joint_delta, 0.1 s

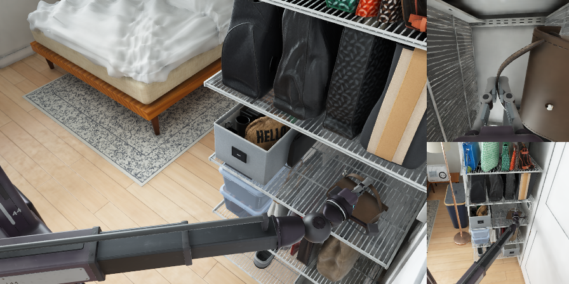R joints -47 188 188 -76 31 -13, 673 820 149, 22 97 12, 4 12 -99, 3. Torso joints 486. Camera 779 116 902, -49 53 -70, 76 65 -4

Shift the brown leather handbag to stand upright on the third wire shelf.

R487494494488532514497
